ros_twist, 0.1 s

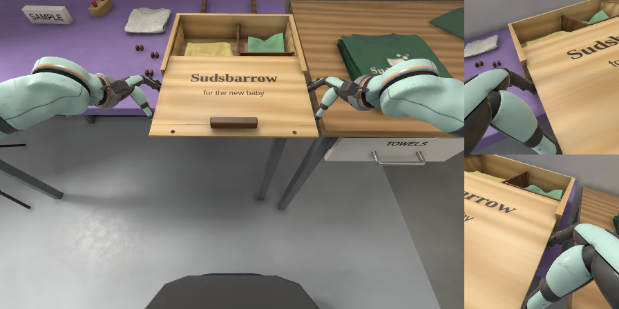R 563 -183 57, 3 54 -84, 100 -7 0, 81, tips 9 -10 103, 15 90 104, 3 112 99. L 567 175 57, 3 -53 -85, -100 -5 0, 81, tips 9 11 103, 15 -89 104, 3 -113 99. Base. Head 0 45. Camera 195 0 436, 52 0 -86, 0 -100 0

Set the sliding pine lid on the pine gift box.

right_twist: {linear: {x: 0.032, y: -0.001, z: 0.000}, angular: {x: 0.00, y: 0.00, z: 0.00}}
right_gripper: {position: 0.081}
right_thumb: {thumb_x: 0.000, thumb_y: 0.000, thumb_z: 0.000}
right_index: {index_x: 0.000, index_y: 0.000, index_z: 0.000}
right_middle: {middle_x: 0.000, middle_y: 0.000, middle_z: 0.000}
left_twist: {linear: {x: 0.023, y: -0.001, z: 0.000}, angular: {x: 0.00, y: 0.00, z: 0.00}}
left_gripper: {position: 0.081}
left_thumb: {thumb_x: 0.000, thumb_y: 0.000, thumb_z: 0.000}
left_index: {index_x: 0.000, index_y: 0.000, index_z: 0.000}
left_middle: {middle_x: 0.000, middle_y: 0.000, middle_z: 0.000}
cmd_vel: {linear: {x: 0.000, y: 0.000}, angular: {z: 0.00}}
head: {pan: 0.00, tilt: 0.00}
